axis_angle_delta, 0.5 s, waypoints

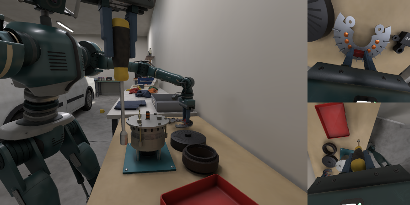R 470 -261 365, -1 2 -100, -70 -72 -1, 29. L 574 338 66, 0 0 -100, -46 89 0, 29. Base. Camera 595 -518 327, -24 95 -19, 97 24 0

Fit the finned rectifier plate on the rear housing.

right position: 0.0 0.0 0.0; rotation: 0.34 -0.38 0.86 0.5; gripper: 0.0
left position: -1.3 -5.7 12.1; rotation: -0.82 0.56 0.16 0.1; gripper: 0.0
base: 0.0 0.0 0.0
